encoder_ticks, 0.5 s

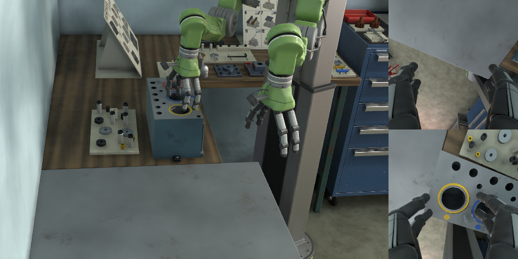R joints -37 -20 71 62 123 138 -105, 420 42 188, 10 0 -99, -2 -100 0, 85, tips 18 -51 146, 18 51 147, -18 51 147, -18 -51 147. L joints 40 -8 93 31 67 -156 117, 417 480 291, 0 0 -100, 0 -100 0, 126, tips 18 74 147, 18 -74 147, -18 -74 147, -18 74 147. Torso joints 842. Base. Camera 1255 1391 1017, -47 -72 -51, -85 52 6
1623,1825,2854,2749,3452,3623,849,85,18,-51,146,18,51,147,-18,51,147,-18,-51,147,2503,1957,3108,2395,2809,274,3378,126,18,74,147,18,-74,147,-18,-74,147,-18,74,147,842,0,0,2048

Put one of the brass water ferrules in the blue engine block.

1626,1830,2860,2739,3446,3632,841,77,18,-43,146,18,45,147,-18,45,147,-18,-46,147,2503,1957,3109,2395,2809,274,3378,126,18,74,147,18,-74,147,-18,-74,147,-18,74,147,842,0,0,2048
